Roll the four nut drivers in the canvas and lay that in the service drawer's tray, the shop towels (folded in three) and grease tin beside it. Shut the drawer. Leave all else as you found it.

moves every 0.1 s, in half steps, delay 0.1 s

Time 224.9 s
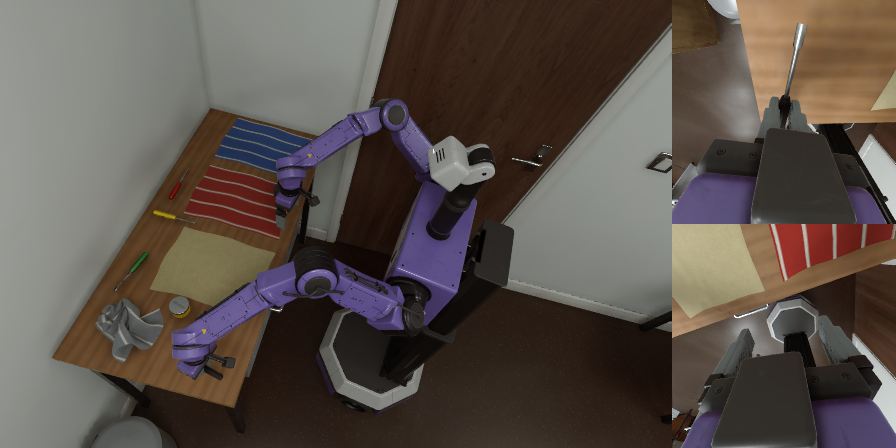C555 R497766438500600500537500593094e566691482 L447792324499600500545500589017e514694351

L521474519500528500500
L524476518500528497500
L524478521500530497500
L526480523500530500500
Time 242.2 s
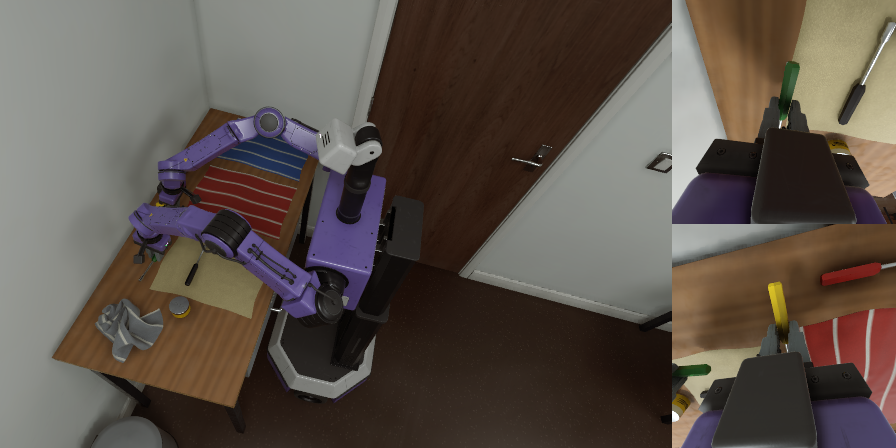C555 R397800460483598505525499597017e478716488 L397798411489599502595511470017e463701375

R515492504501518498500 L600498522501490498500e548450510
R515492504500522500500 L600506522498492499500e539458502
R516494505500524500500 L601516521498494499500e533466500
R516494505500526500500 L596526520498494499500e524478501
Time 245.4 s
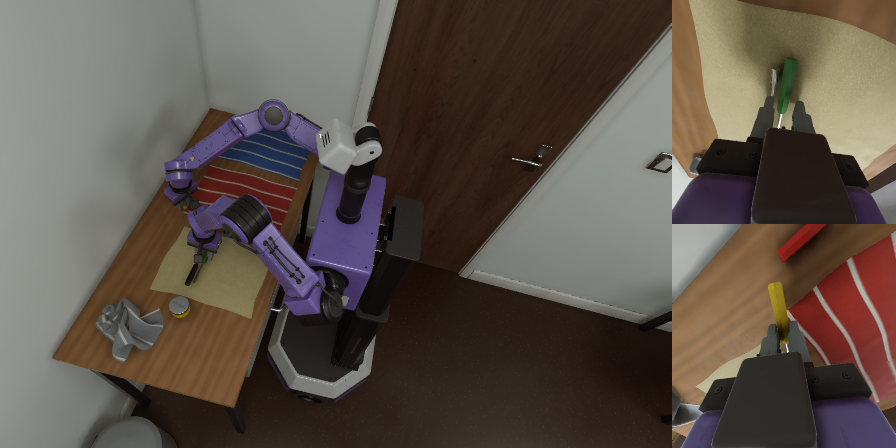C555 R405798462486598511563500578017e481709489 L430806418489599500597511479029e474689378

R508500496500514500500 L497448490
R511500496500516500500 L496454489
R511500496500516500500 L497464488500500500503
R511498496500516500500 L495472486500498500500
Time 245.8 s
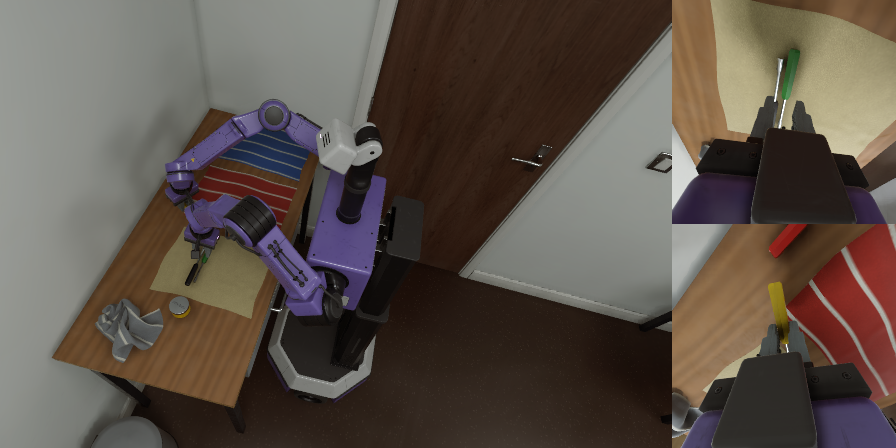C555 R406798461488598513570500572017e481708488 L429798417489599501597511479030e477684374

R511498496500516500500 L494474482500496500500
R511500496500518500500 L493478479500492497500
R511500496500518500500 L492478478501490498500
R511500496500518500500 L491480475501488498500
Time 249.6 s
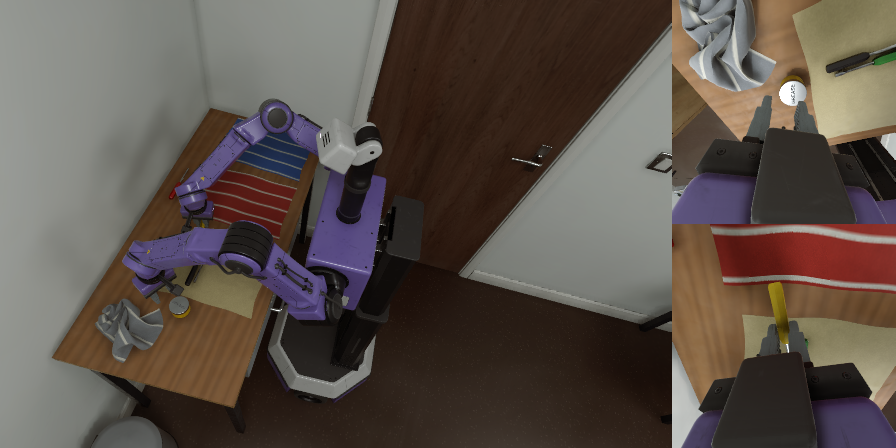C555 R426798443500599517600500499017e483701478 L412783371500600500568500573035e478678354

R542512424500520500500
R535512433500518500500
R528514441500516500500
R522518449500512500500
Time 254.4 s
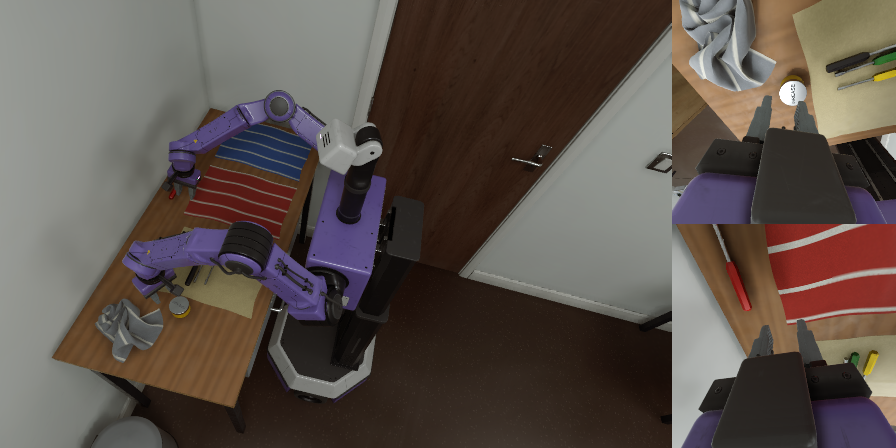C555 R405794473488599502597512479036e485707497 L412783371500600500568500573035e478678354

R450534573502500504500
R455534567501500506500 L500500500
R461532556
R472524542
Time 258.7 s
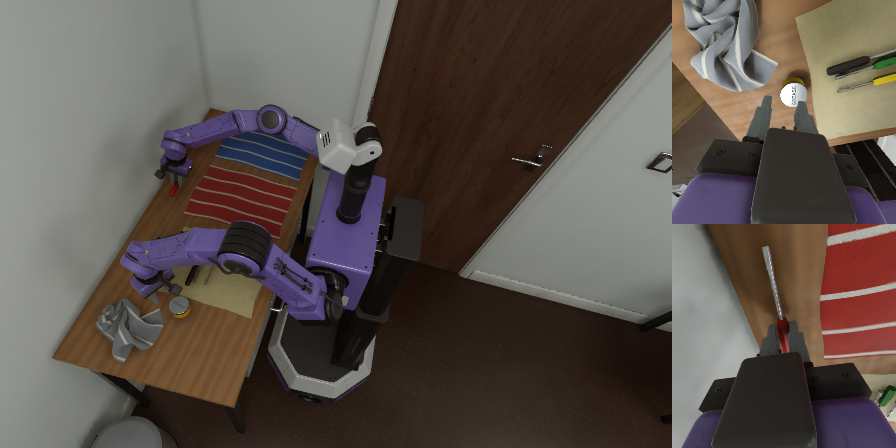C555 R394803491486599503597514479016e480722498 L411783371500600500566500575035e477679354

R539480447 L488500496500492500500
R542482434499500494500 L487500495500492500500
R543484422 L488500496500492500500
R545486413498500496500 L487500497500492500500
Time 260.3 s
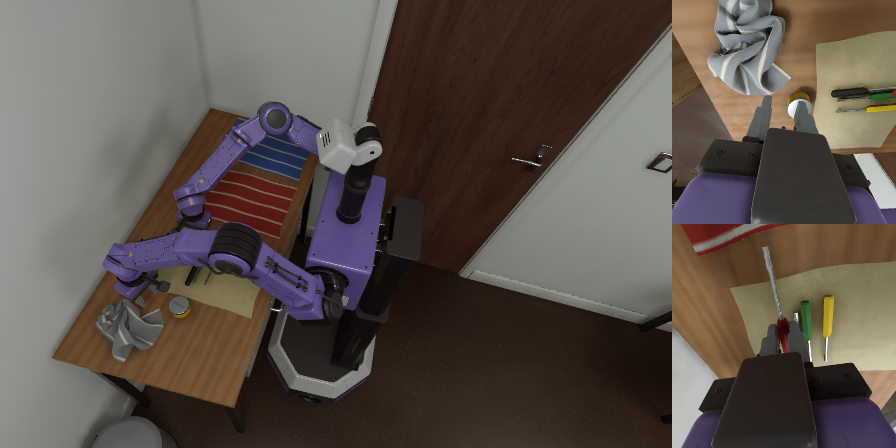C555 R424797429496600501597504478016e482702478 L401783368500600500549500587035e471684356

R535516403e491514440 L487500497500492500500
R530518417498500496500e493514444 L487500497499492502500
R523520432 L487498497499492502500
R515524451 L488498496500492500500
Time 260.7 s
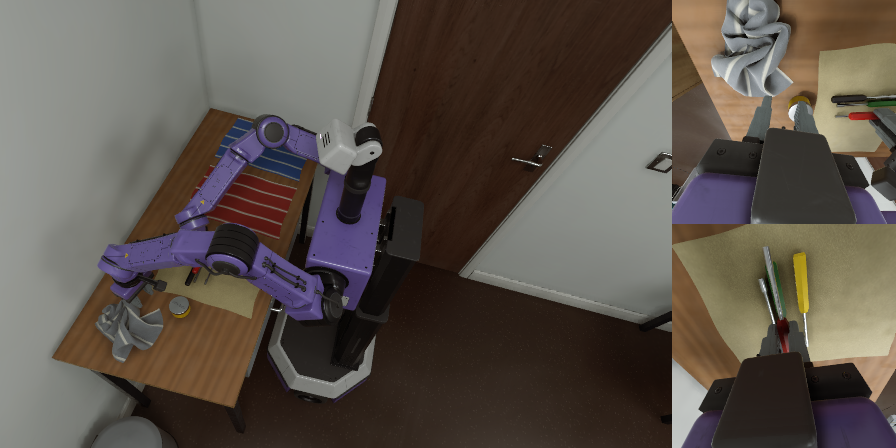C555 R430800412499600501598501478016e480705468 L399783368500600500544500590035e470685356

R510526467498500499500 L490500497500492500500
R505530484 L490500497500492500500
R505530491 L491500498500494500500
R502524497 L493500499500496500500
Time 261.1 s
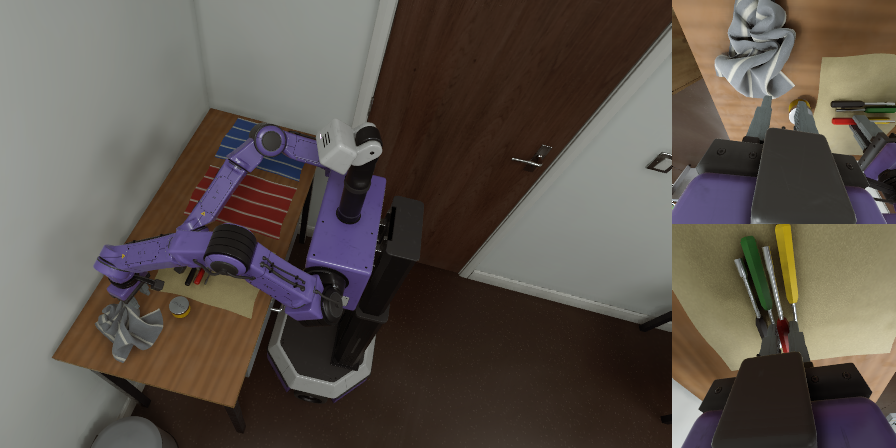C555 R431805406500600500597500478016e478709463 L397783367500600500540500592035e469686356

R501516498
hold
L500498500
hold
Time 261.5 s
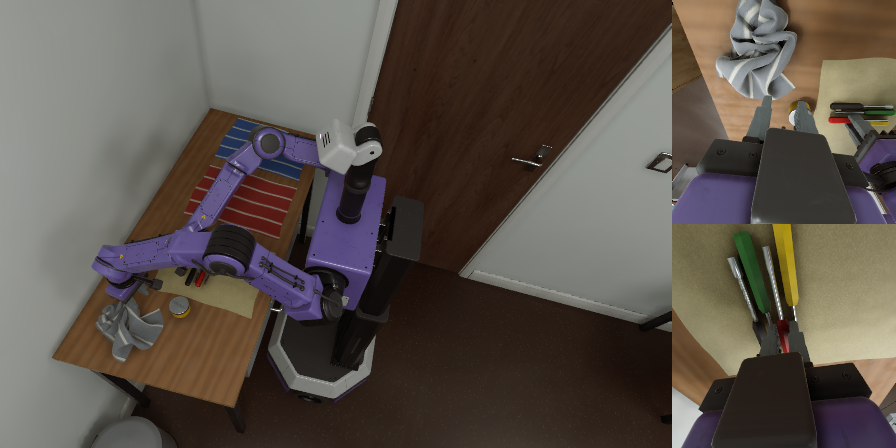C555 R432808406500600500598500478016e478711462 L396783367500600500539500592035e468687357

hold
L500500500
R500500500
R500502500
R499504502500498500500
R499504502
hold
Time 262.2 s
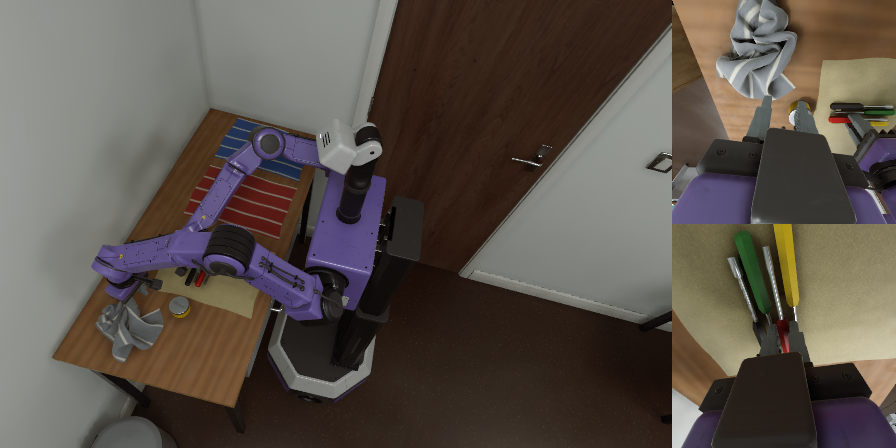C555 R432809406500600500598500478016e478711462 L396783367500600500539500592035e468687357

hold
hold
R500500500500500500510
R500500500500500500509
hold
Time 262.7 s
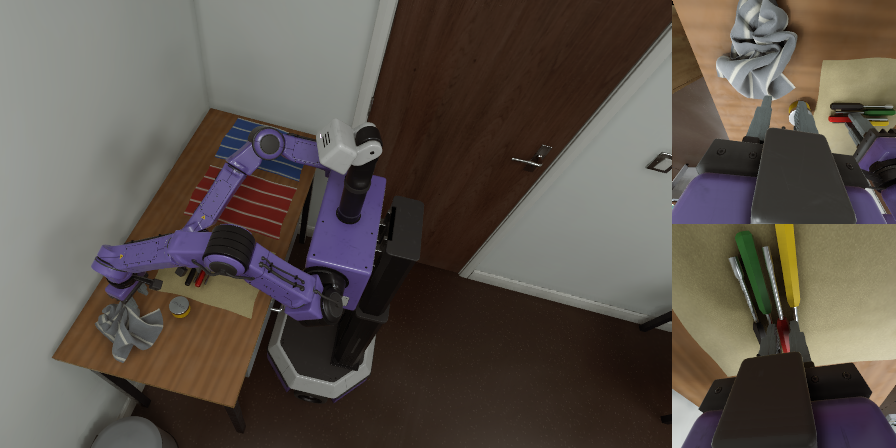C555 R431809406500600500598500479026e477712462 L396783367500600500539500592035e468687357

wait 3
R500496500 L500500500502502501500
R500490500 L500500500502506501500
R502478501 L502500501500514500500
R502468501 L500500503500520500503
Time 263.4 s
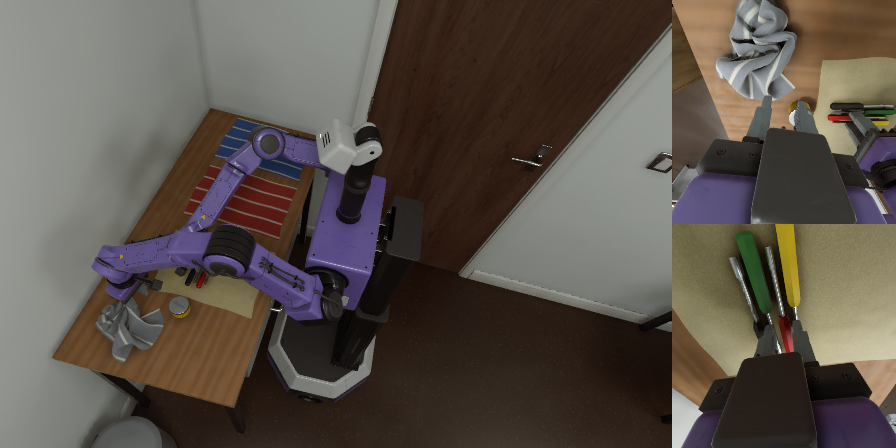C555 R431808406500600500598500479025e478711462 L396783367500600500540500592035e468687356

R499458504 L499502504500528500500
R498456506500502500500 L499504507500534500500
R498466509 L501504508500536500500
R497478510500502500503 L501506511500538500500
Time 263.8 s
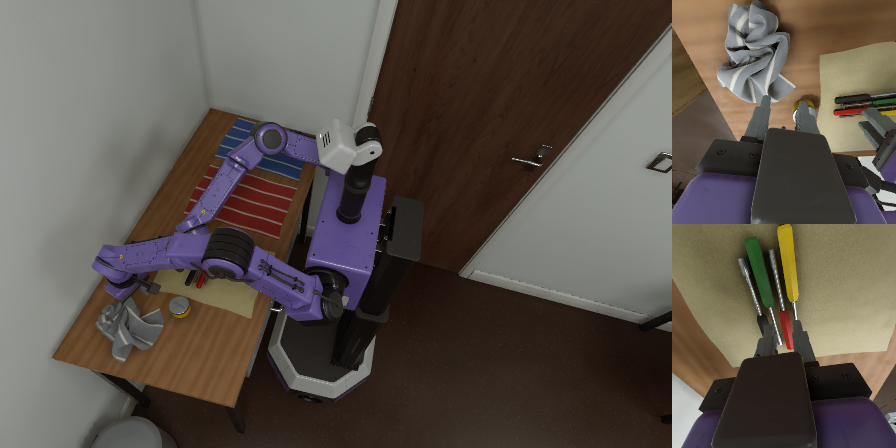C555 R431802406500600500598500478025e479708464 L396783368500600500554500584038e468687355

R495488516500500500500 L501506511500538500500
R490492523 L502506514500538500503
R487496530e503492512 L500506516500538500500
R484498536500500500504 L502506517502538501500
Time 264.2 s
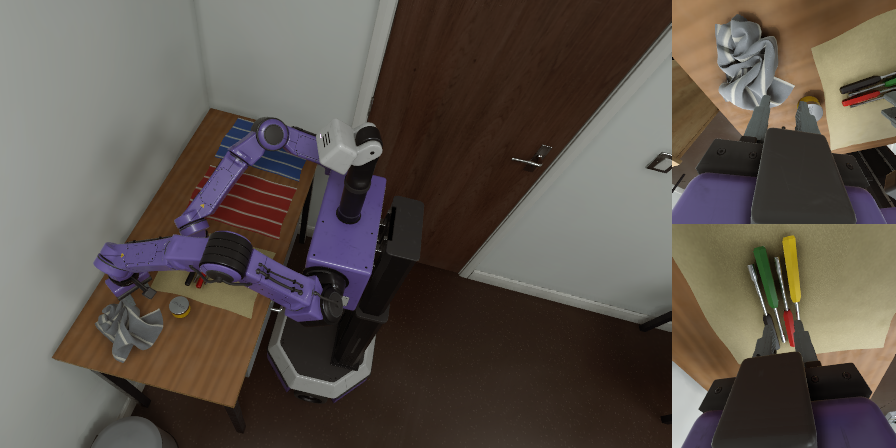C555 R430799409500600500598500478028e480706466 L396784369500600500573500569041e467688353

R482498542 L502508517502538501500
R480498545 L504508518500538500500
R479498550 L504508524499540502500
R474498553500500500505 L505508527499542502500
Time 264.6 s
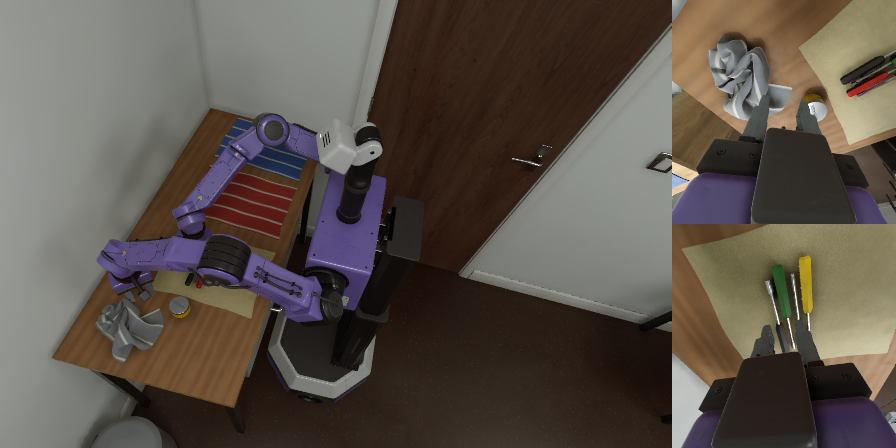C555 R427798416500600500598500478032e480705470 L396786373500600501587500549041e466689352

R474498553 L507510531500542500500
R475498551 L505510532500544500500
R475498549 L506510535500542500500
R474498546 L507512536500542500500
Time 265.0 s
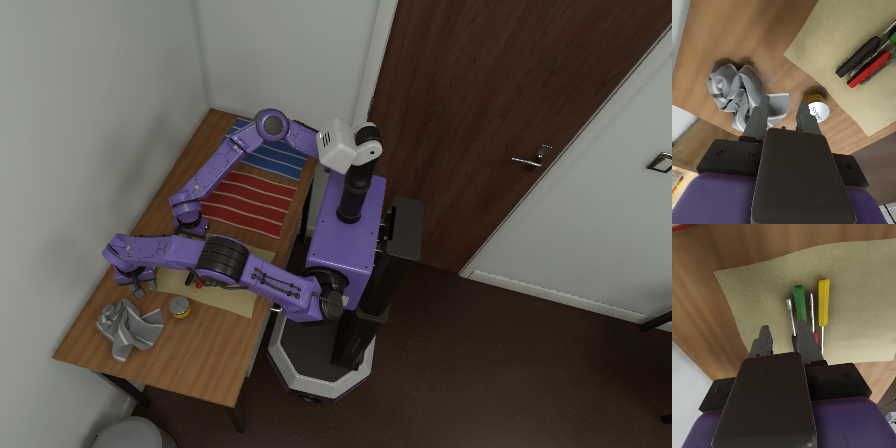C555 R423798426500600499598500478037e480706475 L397787378500600500597500524041e465690352

R474500543 L507514536500538500500
R476500537502500501503 L506518538500536500500
R477504530 L506520538500532500500
R477508526 L506524538500526500500
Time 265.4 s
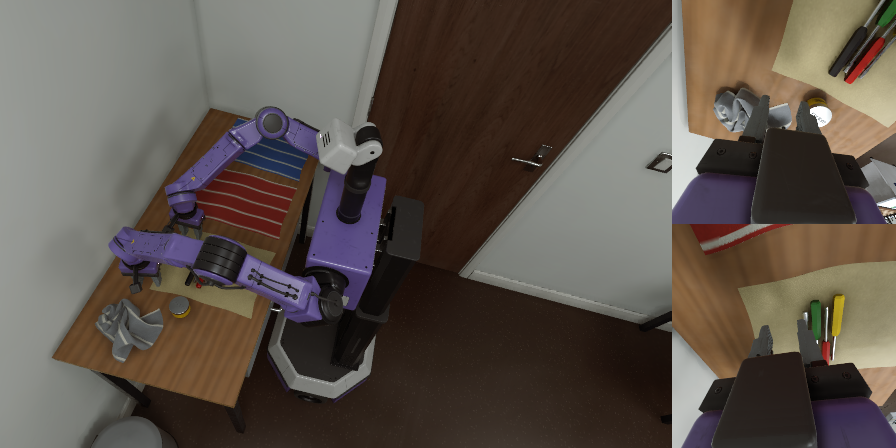C555 R418798434500600500598500478039e479707479 L398790384500600500600500499041e463692353

R478522521 L507538536500522500500
R480532520 L507550536502518501500
R482536514 L507562533502514501500
R484534510 L505562529500510500500
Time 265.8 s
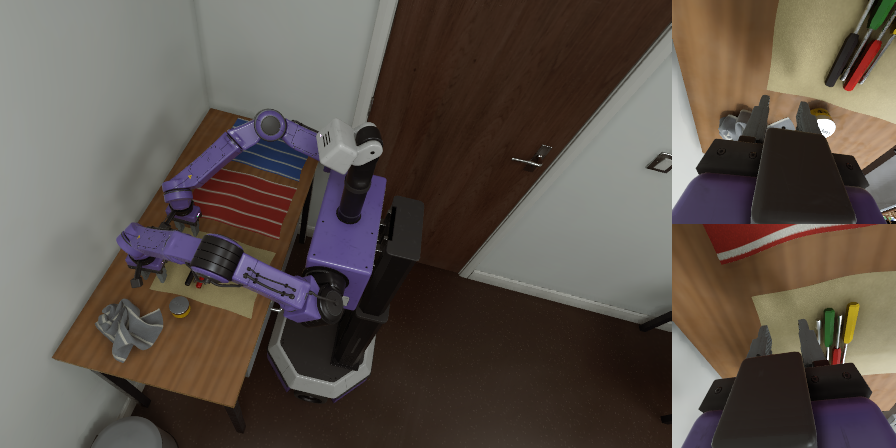C555 R414801438499600500598501478040e478711479 L399796391500600500599500484041e461696356

R489524507500500500500 L504550521500506500500
R493516505 L502532514500504500500
R498506503 L502516507
hold
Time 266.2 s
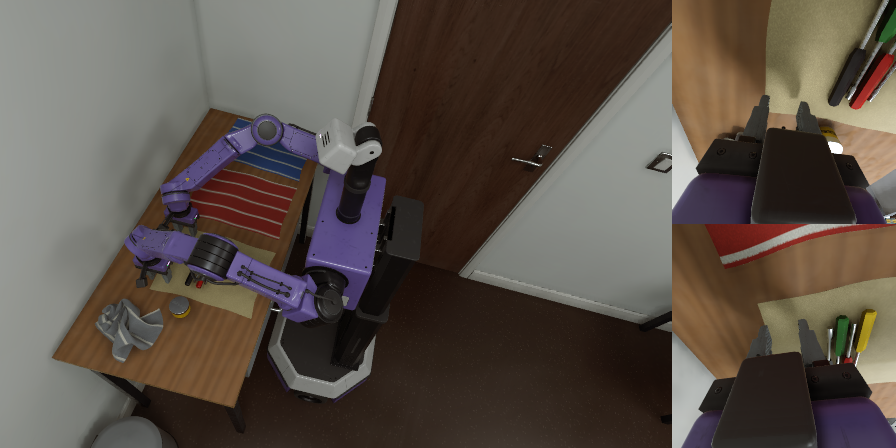C555 R411806439500600500598500478040e476715479 L400806396500600500598500479041e458701360

hold
hold
hold
R500502500 L500502500
R498508499 L500506500
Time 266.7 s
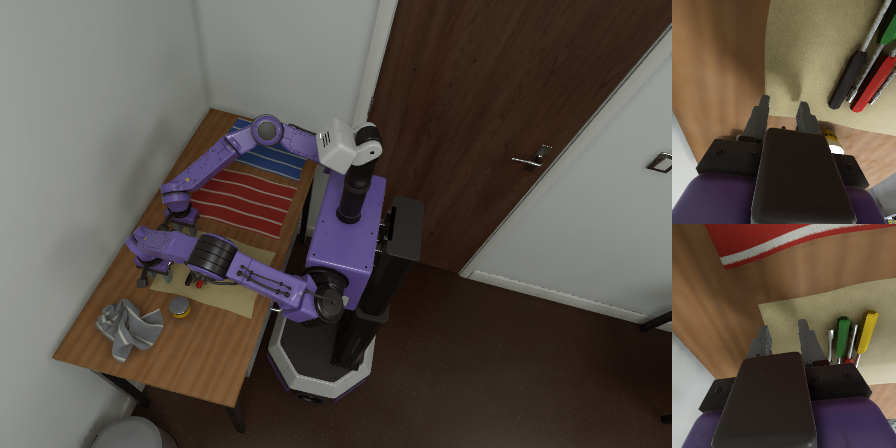C555 R411806440500600500598500478040e476715479 L400807396500600500598500479041e458702360

R498512499 L500510500
R498514499 L500512500
R498512499 L500512500
R500514500 L500512500
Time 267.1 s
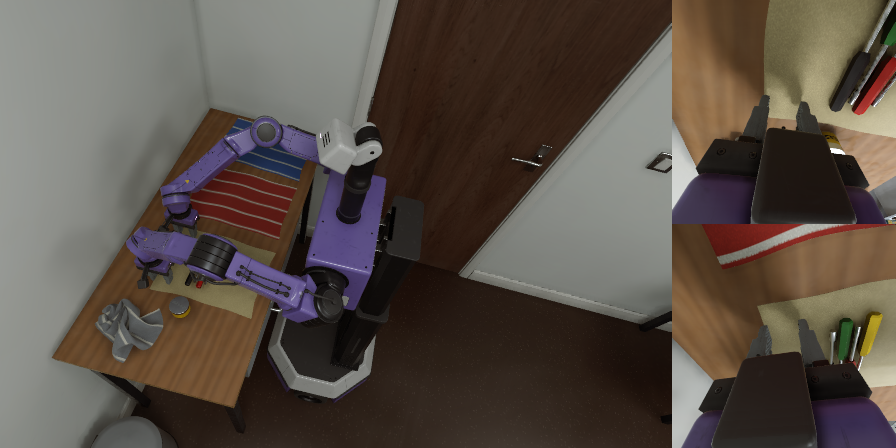C555 R411808439500600500598500478040e476716479 L400808396500600500598500479041e457703360

R500514500 L500512500
R500514500 L500514500
R498510499 L500510500500502500500
hold
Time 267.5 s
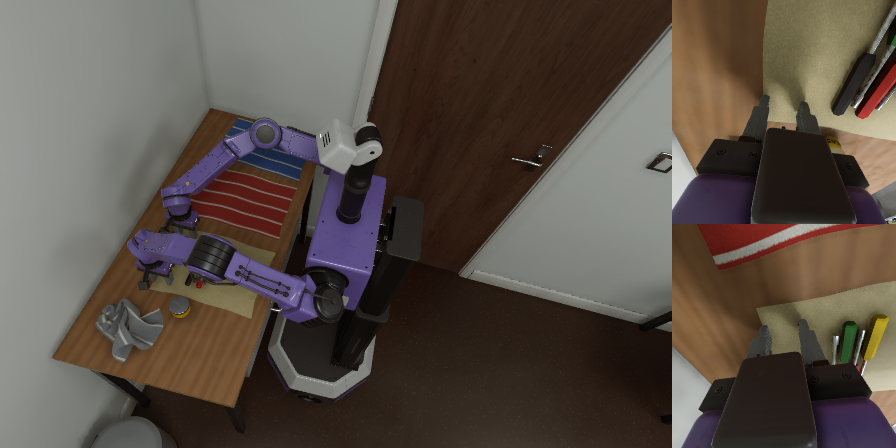C555 R411811439500600500598500478040e475718478 L400811396500600500598500479041e457704361

hold
L500500500
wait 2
R500502503
R502504501 L500504500
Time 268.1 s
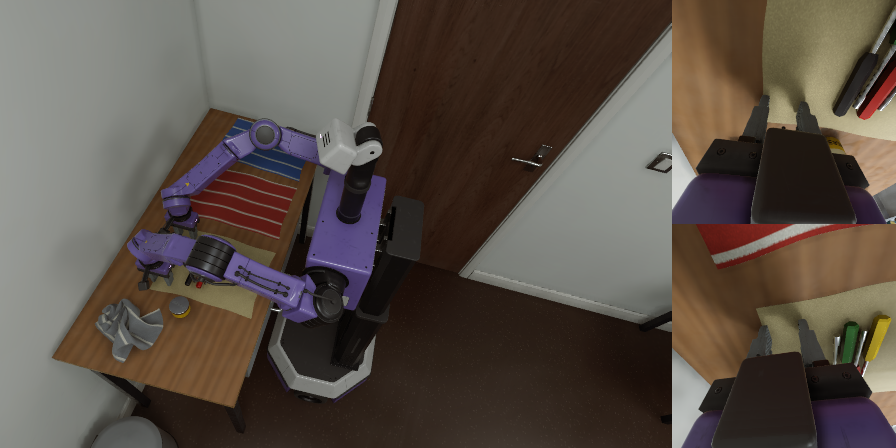C555 R411811439500600500598500478040e475718478 L400811396500600500598500478041e456705361

R502506501 L500506500
R500506500 L500506500
R500508500 L500506500
R500508500500500500496 L501506498500500500495
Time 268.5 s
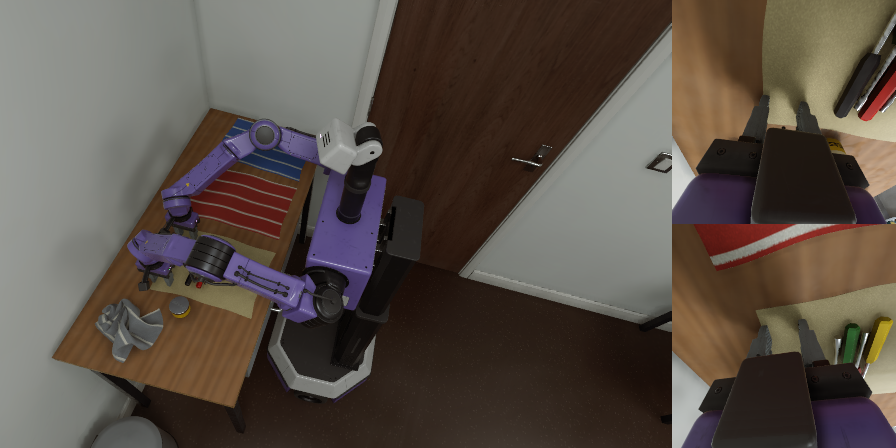C555 R411812440500600500598500478040e475719478 L400812396500600500598500478041e456705361

R501510498 L503508500
R503508500500500500495 L504508498500500500497
R504508498 L506508499
R506508499500500497496 L506508499500500500496
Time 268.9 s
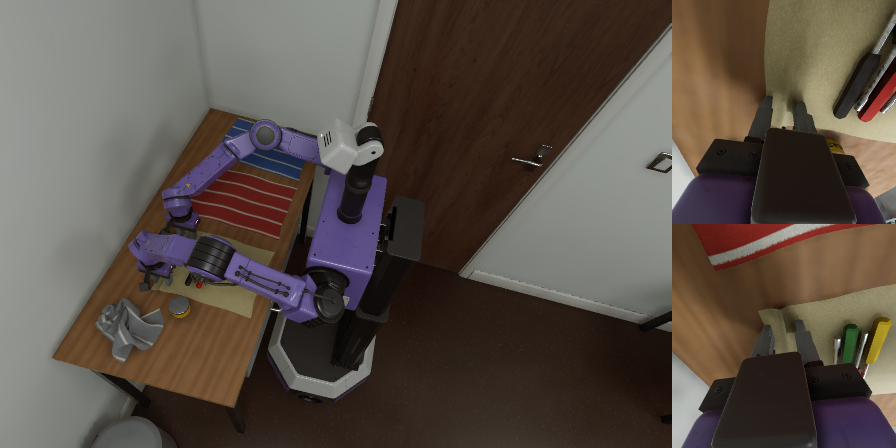C555 R411812439499600500598501478032e475719478 L400812396499600500598501478032e456705361

R507508498 L506508499
R506508499500500500496 L506508499500500500496
R507508498 L507508498
R506508499500500500496 L506506499500500500496
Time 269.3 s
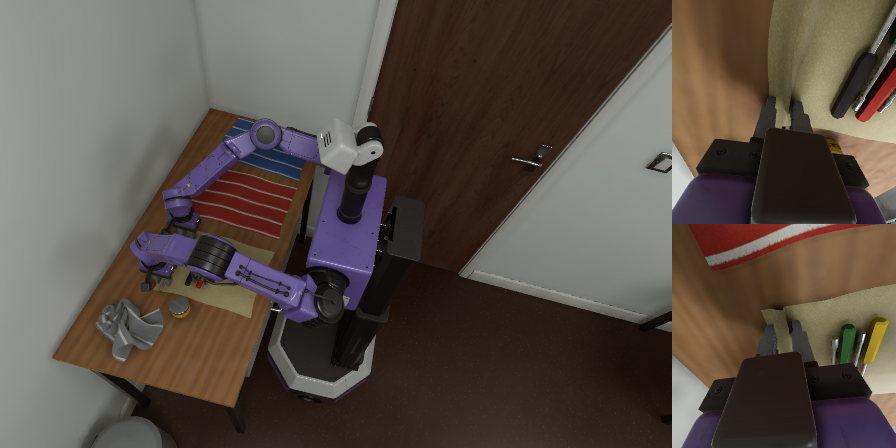C555 R412812439499600500598501478024e475719478 L401812396499600500598501478024e456705361

R507508498 L507506498
R506508499500500497496 L504506498501500498496
R507506498 L506506499
R506506499501500498494 L506506499500500500494
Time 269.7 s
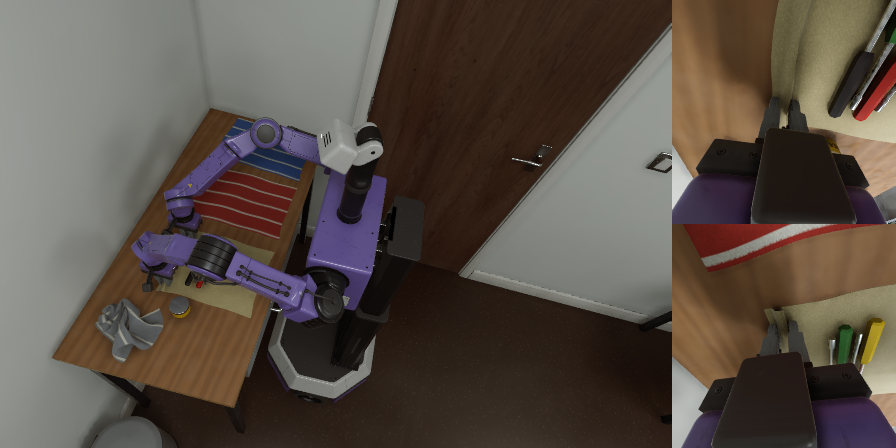C555 R413812439500600500598500478016e475718479 L402812395499600500598501478016e457704361

R510506497 L508508499
R511508499500498500497 L511506499500500500497
R511508499 L512506497
R508508499498500499497 L510506497500500497497
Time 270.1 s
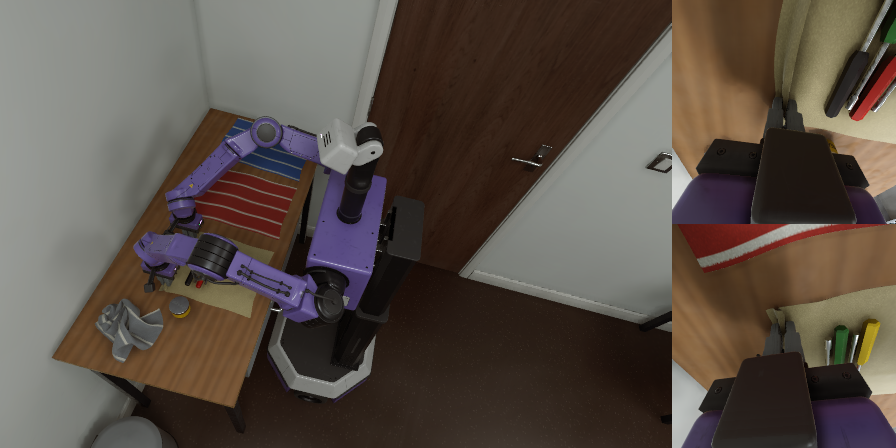C555 R414812439499600500598501478008e476717479 L404812395499600500597501478008e457703361

R506508499
R503506500500500497497
R503508500 L500508500
hold
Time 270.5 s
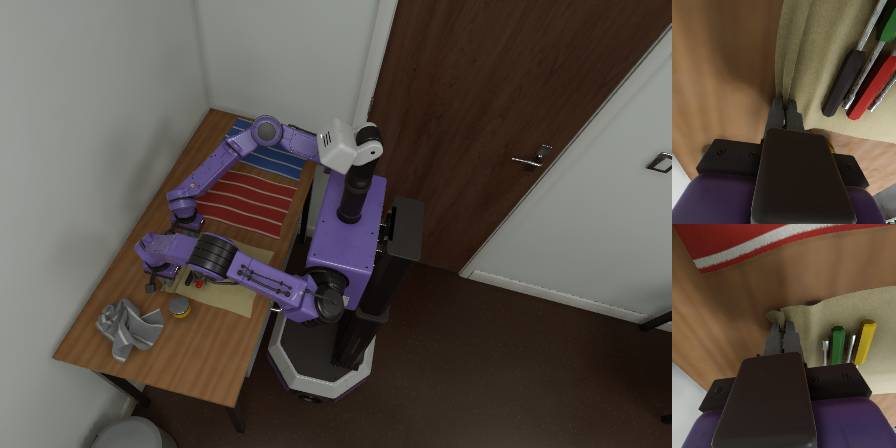C555 R415812438500600500598500478007e476717480 L405812395500600500598501478007e458702360

hold
hold
hold
Le491510475
Le484520452
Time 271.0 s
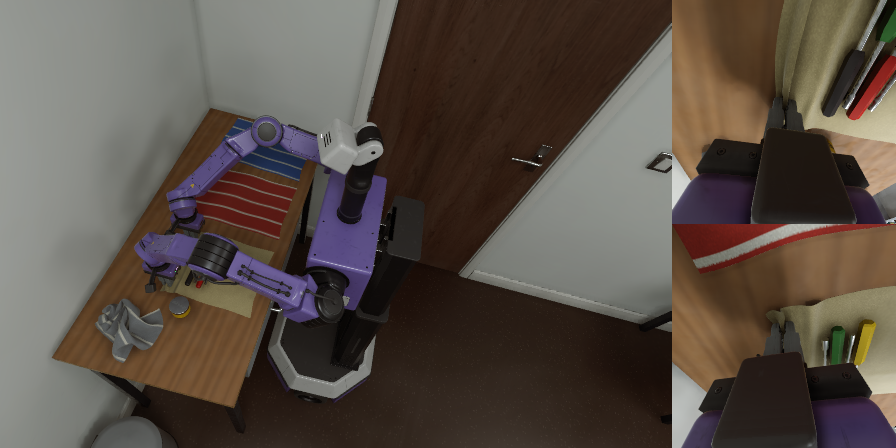C555 R415812438500600500598500478007e476717480 L405812395500600500598501478007e457702360

L501508498e480528438
Le481534437
Le481540437
R503504500500500500500 L500504500e487534449
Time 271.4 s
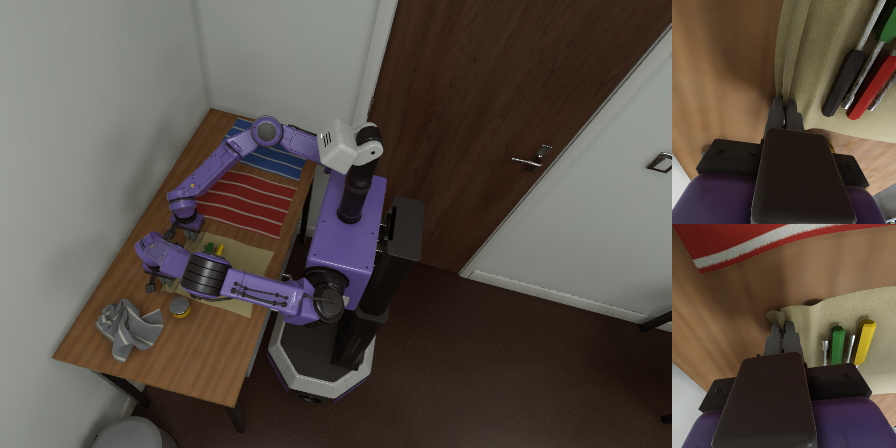C555 R415812438500600500598500478007e476717480 L405812395500600500597501478007e455706351

R503500500 L501500498500498500500e495518468
R504490498502500501500 L504490498
R506478499500500503500 L508478499500498503500
R510466497502500507500 L511468499502500507500
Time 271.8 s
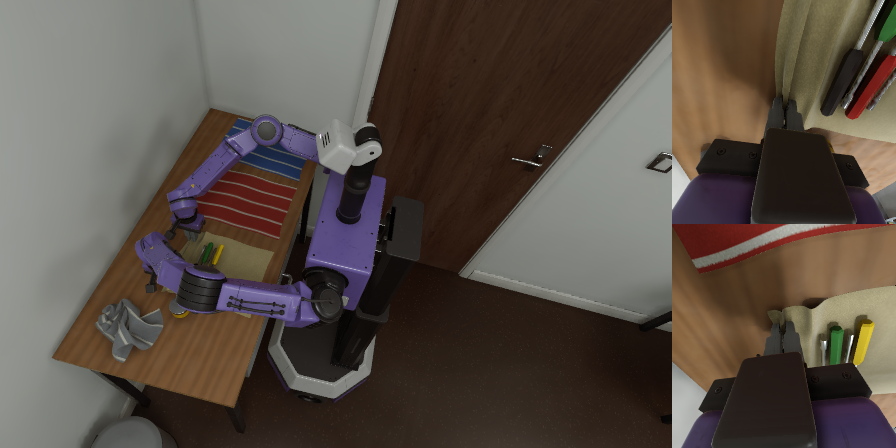C555 R416812438499600500598501478007e476716480 L405812395500600500598500478007e453710345

R515464497503500510500 L517464498501500511500
R522464494505500514500 L521464496502500514500
R527466495504500518500 L527466495504500518500
R529472495504500521500 L528472494505500519500
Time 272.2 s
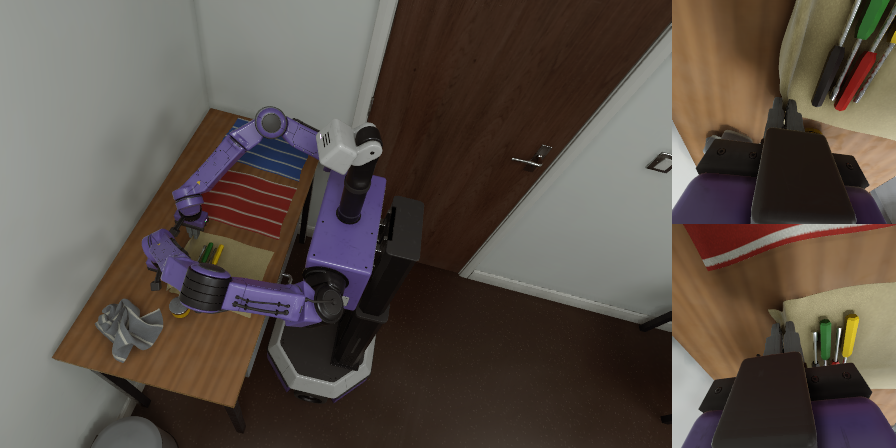C555 R419805438492600502597508479007e479709481 L408805394492600501597508479007e457703342

R531480493504500521500 L531480493506500522500
R532488492506500522500 L533488493504500524500
R535494492507500523500 L536492493504500524500e537448514
R536496493506500525500 L536496493504500524500e542446528
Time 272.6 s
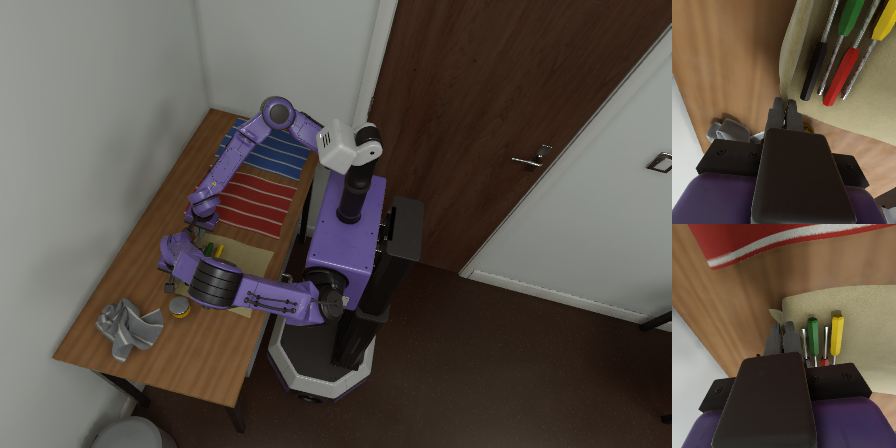C555 R424802436478597505595522479007e484700482 L414802393478597505595523479007e463693341

R539496492504500524500e531450461 L537496491506500525500e545448540
R539498492504500524497e531454453 L537498491504500524500e550448559
R539500492506500522500 L537498491506500522500e553454572
R537504491505500519500 L537504491504500518500e542468560
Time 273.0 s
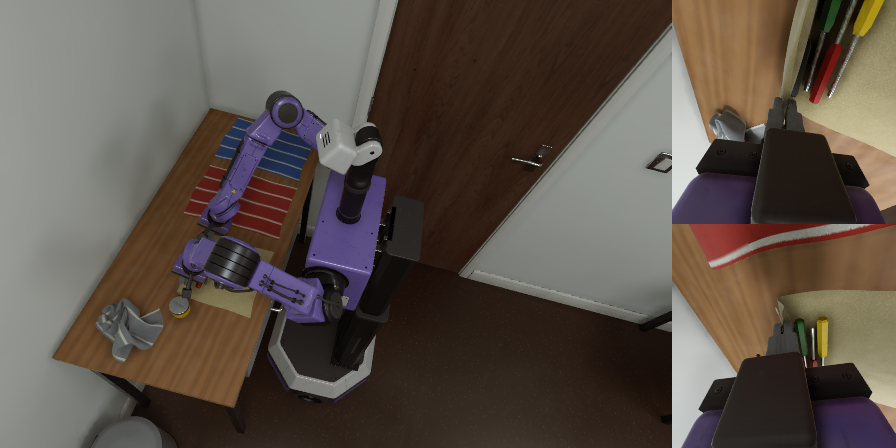C555 R431801435463593508591538480002e489691476 L420801392463593508590538480007e471684348

R536508493504500518500 L539510490502500517500e515488514
R535512492503500515500 L537514491503500515500e486508469
R532516492503502515500 L533516493505500517500e472520448
R526514493503502512500 L525514494505500514500
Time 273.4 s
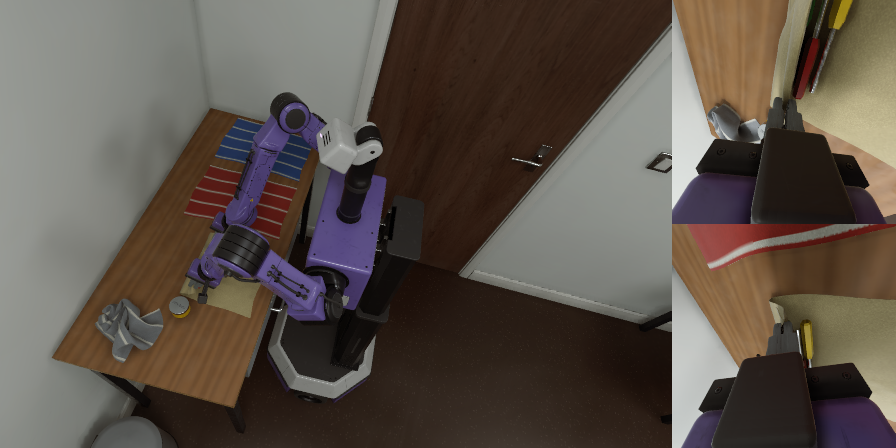C555 R437803433453588510586548481002e493686466 L427803390454588510586547481007e475680352

R521512496503500510500 L520510498503500510497
R513506500 L512504501
R507502501500500503500 L506502502500500503500
hold
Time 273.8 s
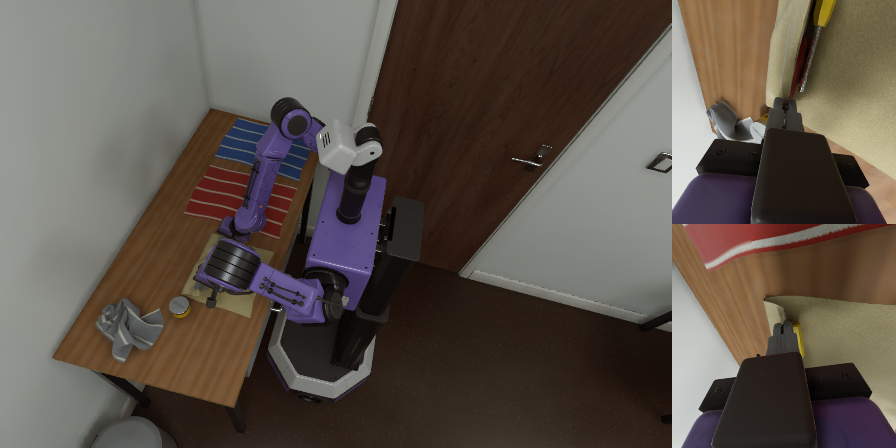C555 R441805433449585512583553482002e494686461 L430804390449585511583553482007e471683346

R500500500
hold
hold
hold
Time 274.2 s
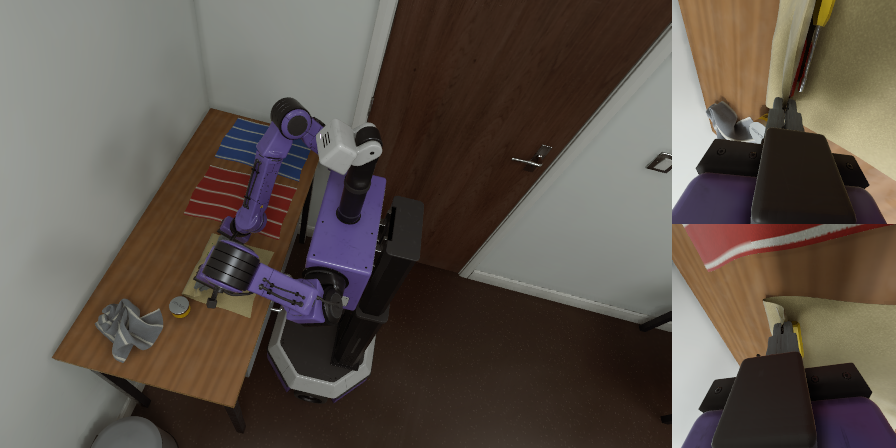C555 R441805433449585512583553482002e494686461 L430805389448585511583553482007e471684346

hold
hold
R504500498500500503500 L504500498500500503500
R510500497501500506500e499502502 L510500497502500504500
R515500497502500507500e496502505 L517502495502500507500
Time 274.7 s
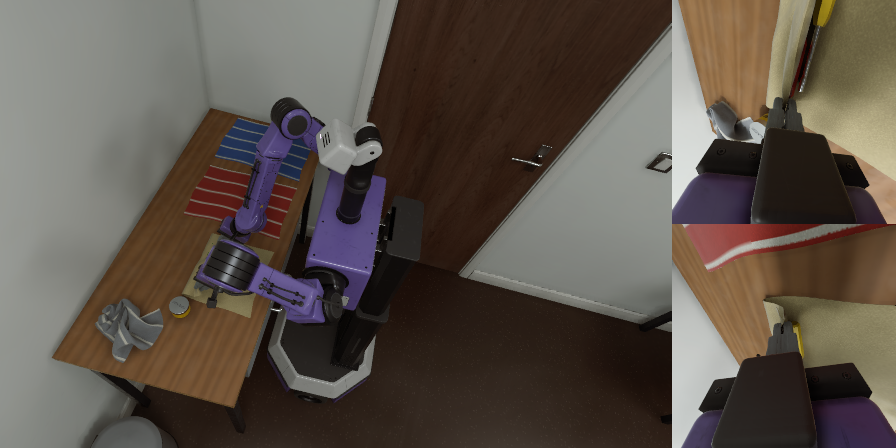C555 R441805433448585512583553481002e494686461 L431805389448585511583553482007e471684346

R518500496501500508500e493504505 L518502496502500507500
R519502495501500508500e494504501 L521502496501500508500
R519504495501500508500e493508499 L518504496501500508500
R519508495502500507500e491512498 L518508496502500507500
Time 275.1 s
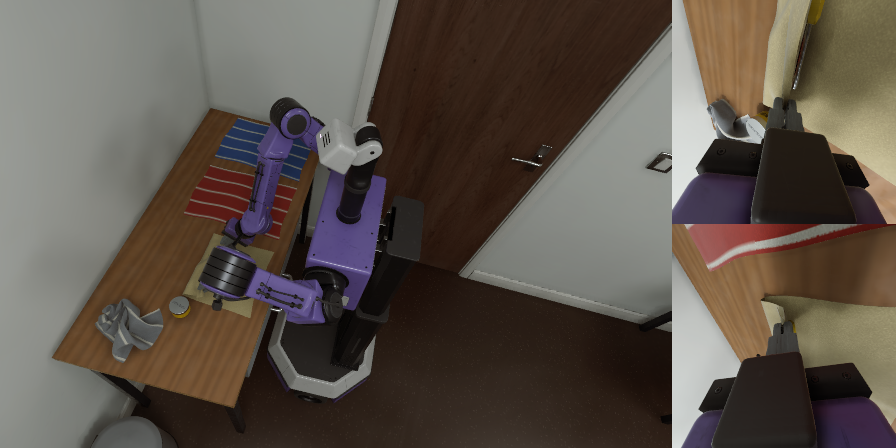C555 R444805432444582512580557482002e494686461 L434805389444582512580557482007e469685343

R518510496502500507500e488514499 L517510498502500507500
R515512497502500507500e486514499 L515512497501500506500
R511512499e486514502 L512510497501502506500
hold
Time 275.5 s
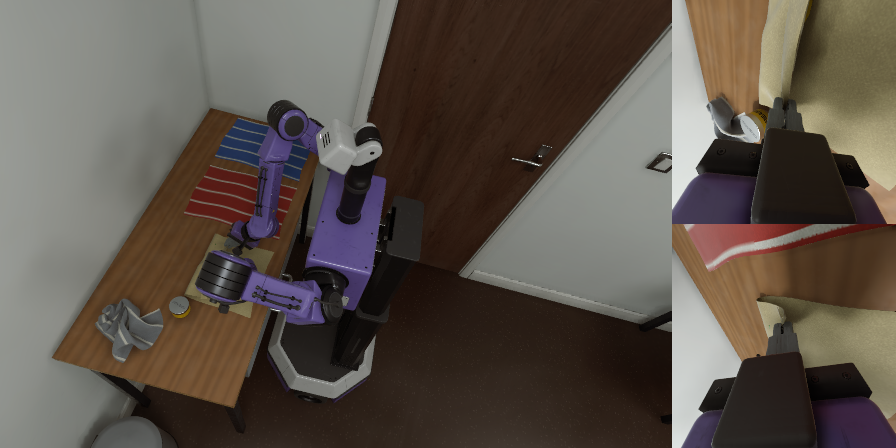C555 R447806431441579513577561482002e492688461 L437806388441580513578561483007e467688342

R503502500
hold
hold
hold
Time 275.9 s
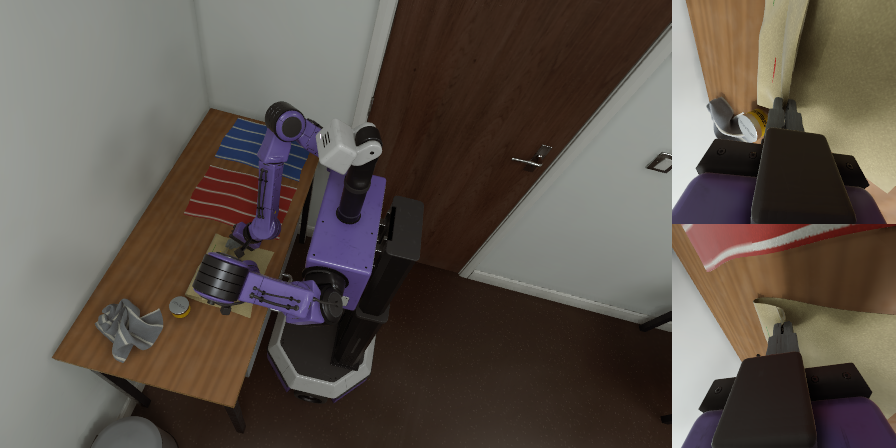C555 R448807431440579513577561483002e491689461 L438807388440579514577562483007e466689342

R502500501500500500510 L502500501500500500505
R502498501500500500516 L502498501500500500512
L503496500
R501496498500500500508 L501496498500500500507
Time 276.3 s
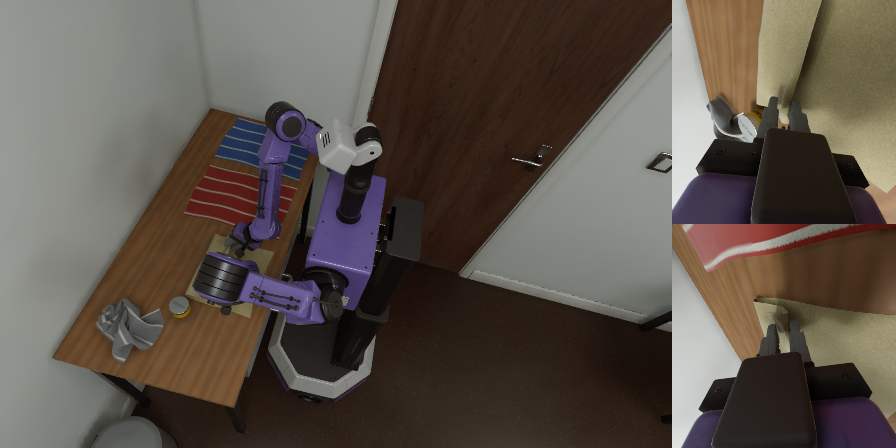C555 R448807431440579514577561483018e491689462 L438807388440579514577562483019e466689342

R503496500 L501496498
R503496500
L502498501
R500498500 L502498501
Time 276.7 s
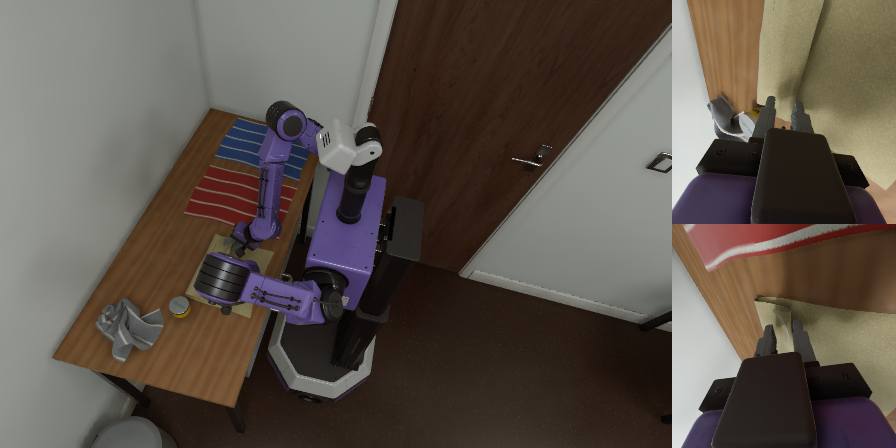C555 R449806431440579514577561483026e491689462 L438807388440579514577562483026e467689342

hold
hold
hold
R507490498500500497500 L504492498499498494503
R512482497498500493500 L507488498498498493500
